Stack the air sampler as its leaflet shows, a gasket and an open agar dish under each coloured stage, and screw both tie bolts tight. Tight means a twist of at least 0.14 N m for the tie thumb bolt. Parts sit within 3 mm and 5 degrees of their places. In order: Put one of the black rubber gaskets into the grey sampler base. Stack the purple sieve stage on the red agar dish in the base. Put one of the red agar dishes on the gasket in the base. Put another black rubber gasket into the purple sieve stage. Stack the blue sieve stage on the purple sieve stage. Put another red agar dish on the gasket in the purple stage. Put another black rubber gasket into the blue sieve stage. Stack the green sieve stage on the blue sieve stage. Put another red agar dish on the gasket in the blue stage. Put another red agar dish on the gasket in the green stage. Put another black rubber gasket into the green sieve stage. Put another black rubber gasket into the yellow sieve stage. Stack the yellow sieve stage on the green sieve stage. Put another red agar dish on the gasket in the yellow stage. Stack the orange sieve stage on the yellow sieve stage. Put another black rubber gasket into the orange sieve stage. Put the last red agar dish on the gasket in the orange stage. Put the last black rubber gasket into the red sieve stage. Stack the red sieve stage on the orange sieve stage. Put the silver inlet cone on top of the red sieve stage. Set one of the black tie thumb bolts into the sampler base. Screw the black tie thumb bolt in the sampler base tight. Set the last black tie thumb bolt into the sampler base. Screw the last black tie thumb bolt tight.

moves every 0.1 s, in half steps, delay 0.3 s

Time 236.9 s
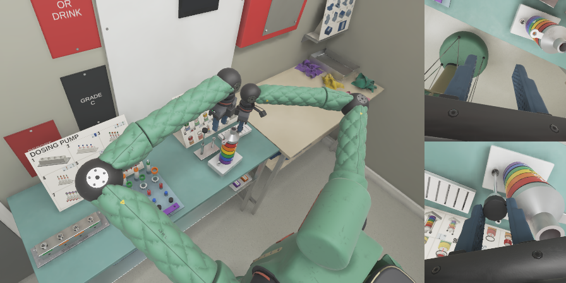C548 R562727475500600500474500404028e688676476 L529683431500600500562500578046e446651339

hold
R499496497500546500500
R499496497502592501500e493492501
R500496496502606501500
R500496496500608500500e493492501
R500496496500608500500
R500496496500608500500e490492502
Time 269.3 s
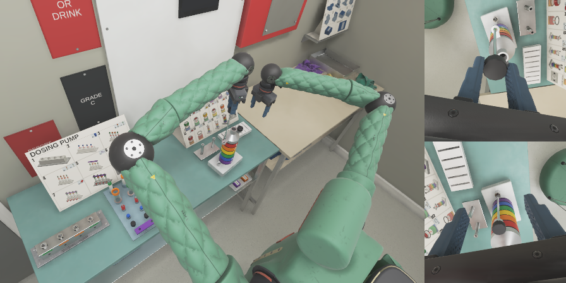C548 R582708488500600500566500425070e706662465 L542680453500600499473500596028e464641354

L500508496502500501500
L500520496
L499530497
L499540497
L500562496500494500500
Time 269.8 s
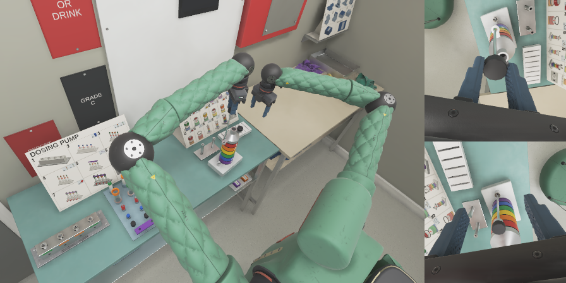C548 R582708488500600500566500425070e706662465 L542681453500600500473500596028e464641354

L500578496500486500500e493534517
L500590496500482500500e493538517
L499594497500480500500e493542519
L500592496500480500500
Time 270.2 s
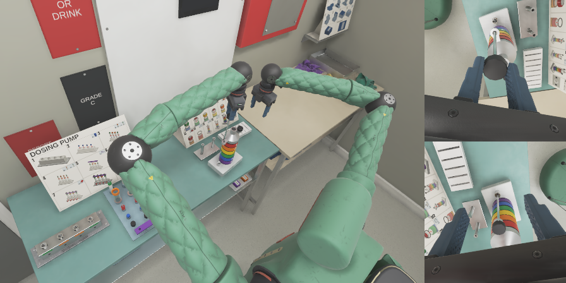C548 R582708488500600500566500425070e706662465 L542689453499600500472500596028e461646356

L500586496502482501500
L500570496502488501500
L500552496500494500500
L500534496
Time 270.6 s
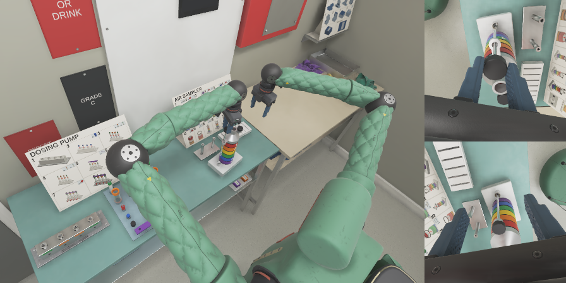C548 R582708488500600500566500425070e706662465 L542712453500600500457500590028e459653357

L499520497
L499510497
L500504496501506498500
L500500496501546498500e501522512
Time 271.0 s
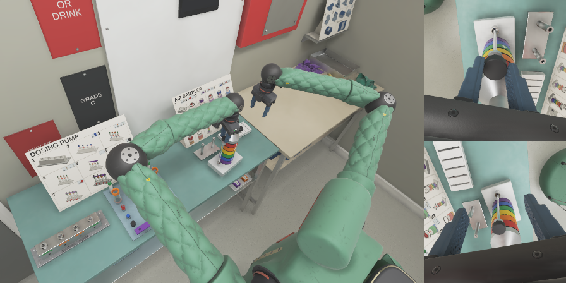C548 R582708488500600500566500425070e706662465 L542725453499600500452500588028e457659359

L500500496500588500500
L500500496500604500500
L500500496498608499500e498544517
L500500496498610499500
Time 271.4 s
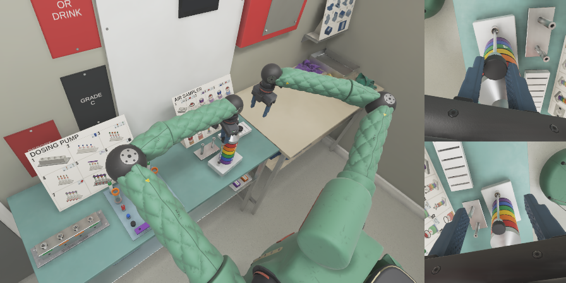C548 R582708488500600500566500425070e706662465 L542727453500600500466499594028e457661359

L500500496500610500500e499540515
L500500496500610500500
L500500496500610500500
L500500496499610502500e503536515
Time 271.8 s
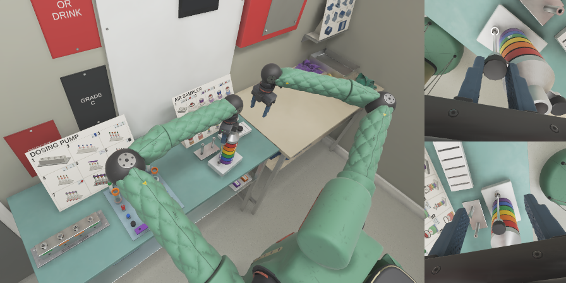C548 R582708488500600500566500425070e706662465 L542727453500600500535500594028e455668361

L500500496499610502500
L500500496500608500500e504532513
L498500495500610500500
L498500495499608502500
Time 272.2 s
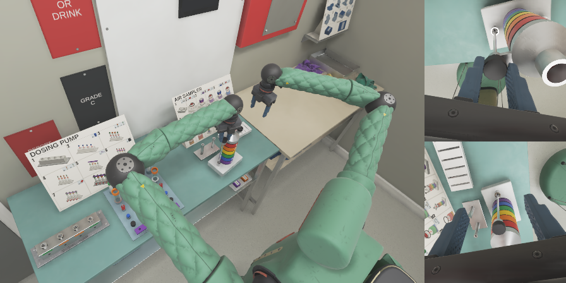C548 R582708488500600500566500425070e706662465 L542727453500600500596500527028e454675362

L498498495499608502500e506528514
L498498495500608500500
L498498495500610500500e505526512
L498498495500608500500
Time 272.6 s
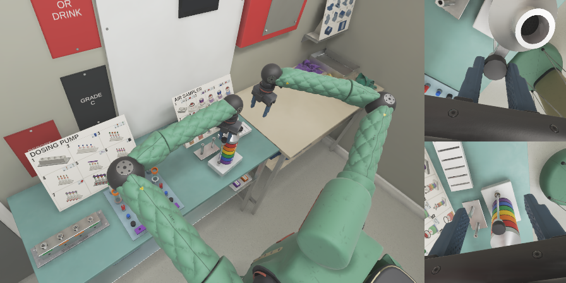C548 R582708488500600500566500425070e706662465 L542727453500600500590500456028e453680363

L498498495500608500500e504522509
L498498495500608500500
L497498496502610501500
L497498496502612501500e504524509
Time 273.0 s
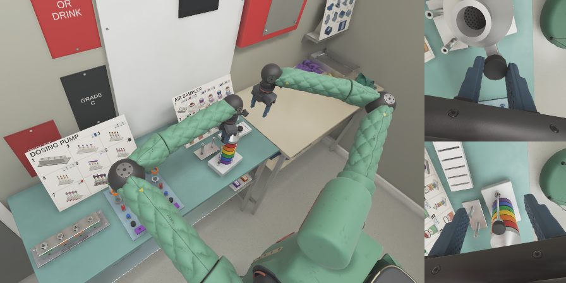C548 R582708488500600500566500425070e706662465 L542727453500600500529500404028e453685364

L497498496500608500500
L497498496500612500500e506522510
L497498496500608500500
L499498497500610500500e503518506
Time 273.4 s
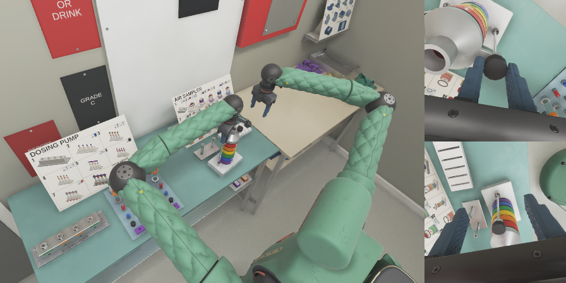C548 R582708488500600500566500425070e706662465 L542727453500600500441500419028e453688365

L499498497500608500500
L499498497500610500500
L499498497500602500515e505516507
L499498497500562500508
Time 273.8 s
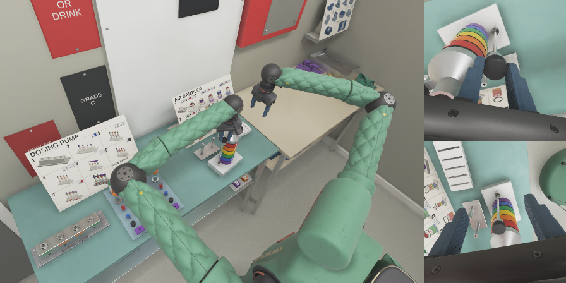C548 R582708488500600500566500425070e706662465 L542727453500600500402500479028e453691365

L499498497500520500500
hold
hold
hold
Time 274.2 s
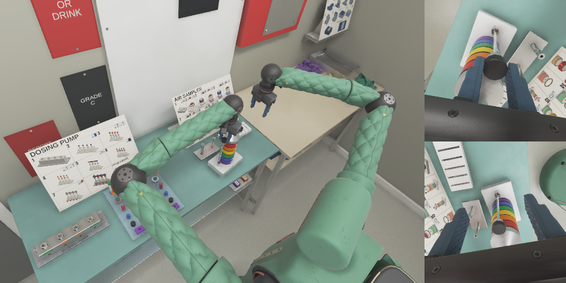C548 R582708488500600500566500425070e706662465 L542727453500600500415500553028e453693366

hold
hold
L500498496500454500500
L500498496500408500500
L500496496500394500500e504496505
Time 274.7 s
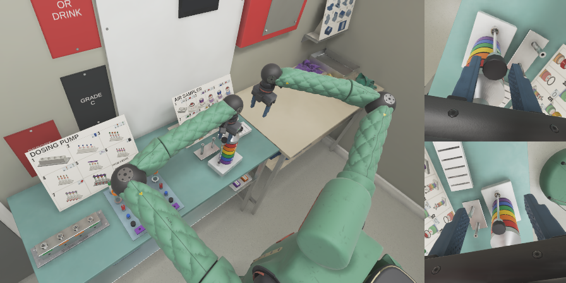C548 R582708488500600500566500425070e706662465 L542727453500600500417500557036e453693366

L499496497500392500500
L499496497502392501500e504488502
L499496497502392501500
L502494496500394500500
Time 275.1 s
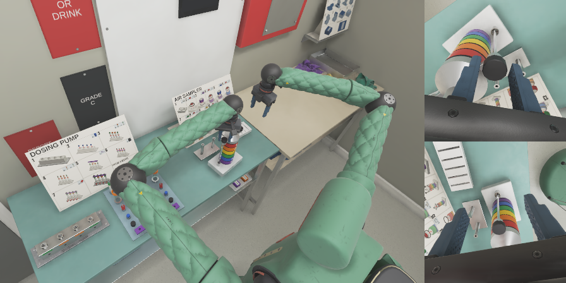C548 R582708488500600500566500425070e706662465 L542727453500600499400500505036e453692365

L502498496500392500500e506492505
L499498497500392500500
L499496497500392500500e504488502
L500496496500394500500
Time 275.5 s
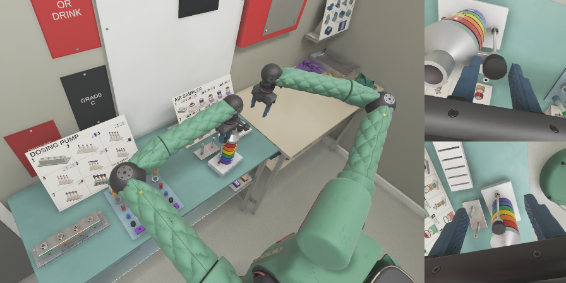C548 R582708488500600500566500425070e706662465 L542727453500600500437500423036e453689365

L500496496502392501500
L499498497502394501500e505488503
L501496498500392500500
L502496496500394500500e507484504
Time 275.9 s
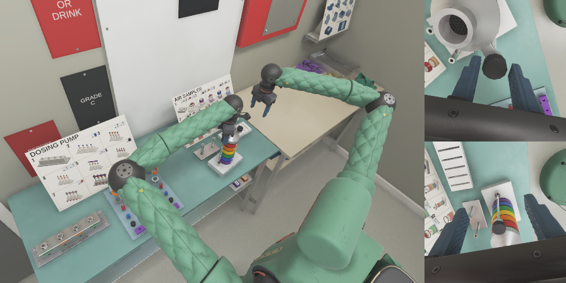C548 R582708488500600500566500425070e706662465 L542727453500600500514500401036e453685364

L500496496501392498500
L499496497501392498500
L499496497500390500500e509484505
L500496496500392500500
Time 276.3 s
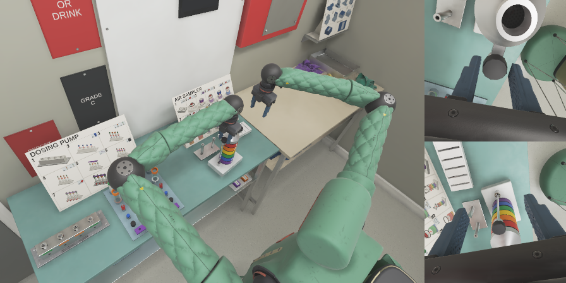C548 R582708488500600500566500425070e706662465 L542727453500600500582500443036e454681363

L502496496500394500500e509482505
L499498497500394500500
L499496497500392500500e508480502
L500498496501392498500
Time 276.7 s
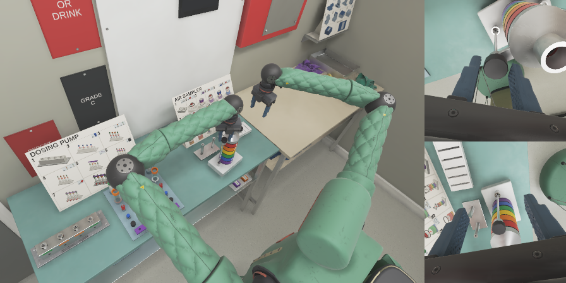C548 R582708488500600500566500425070e706662465 L542727453500600500598500522036e454676362

L499496497502394501500e512478504
L499496497500392500500
L502496496500392500500e512478504
L502496496500394500500
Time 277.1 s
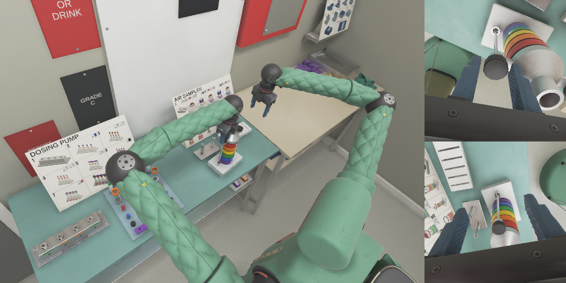C548 R582708488500600500566500425070e706662465 L542727453500600500559500581036e455670361

L500496496500400500500e514474503
L499496497502440501500
L499496497503480499500
L499496497501496498500
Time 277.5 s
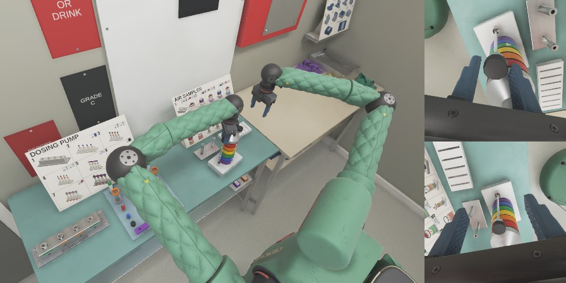C548 R582708488500600500566500425070e706662465 L542727453500600499471501596036e456663360

L499498497500500500483
hold
L500496496
hold
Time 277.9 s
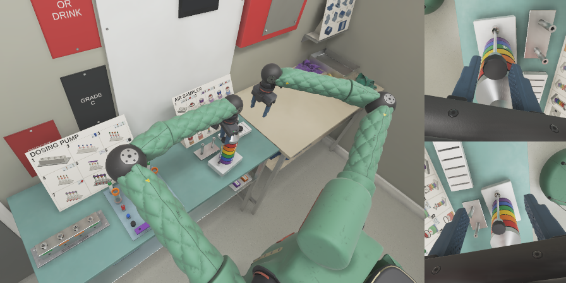C548 R582708488500600500566500425070e706662465 L542727453500600500454500589036e457660359

hold
hold
L500496496500546500500
L500496496500592500500
L500496496500610500500e498542517
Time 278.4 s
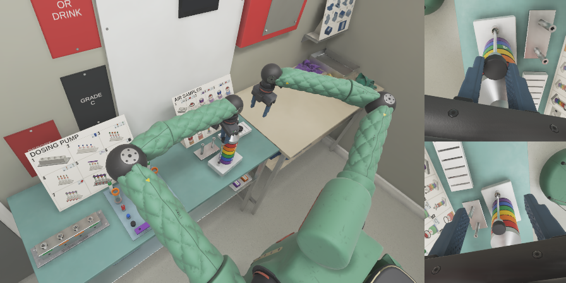C548 R582708488500600500566500425070e706662465 L542727453500600500454500589028e457660359

L500496496500610500500
L500496496500608500500
L500496496500608500500e501540516
L500496496500608500500
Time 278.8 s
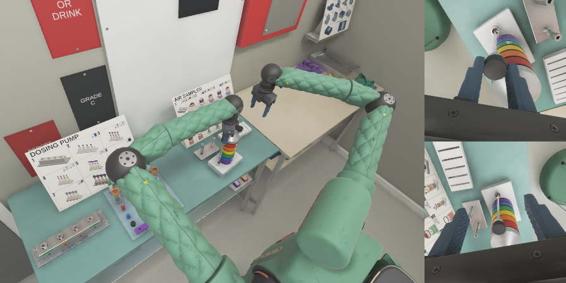C548 R582708488500600500566500425070e706662465 L542727453500600500508500600028e456665360

L500496496500608500500e503534515
L500496496500606500500
L500496496500610500500e502532513
L500496496500608500500
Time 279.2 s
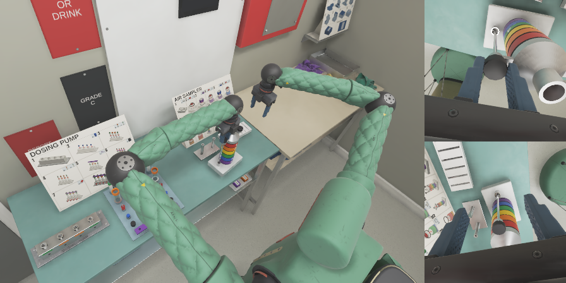C548 R582708488500600500566500425070e706662465 L542727453500600500579500561028e454673362

L500496496500610500500
L500496496500610500500e506528514
L500496496500608500500
L500496496500606500500
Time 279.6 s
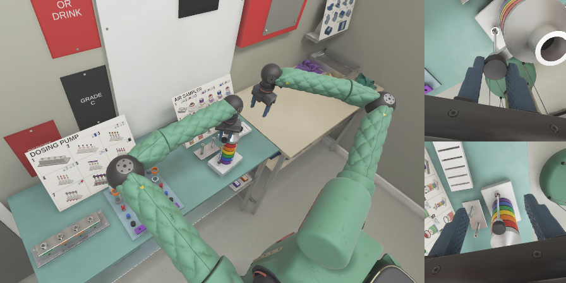C548 R582708488500600500566500425070e706662465 L542727453500600500599500484028e453678362

L500496496500606500500e507524513
L500496496500610500500
L500496496500608500500
L500496496500608500500e504524509
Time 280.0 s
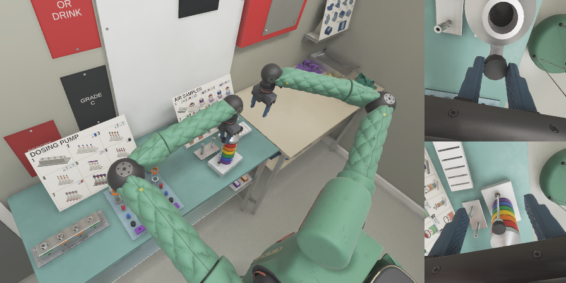C548 R582708488500600500566500425070e706662465 L542727453500600500555500416028e453683363

L500496496500610500500
L500496496500606500500e506520510
L500496496500608500500
L500496496500606500500e508516511
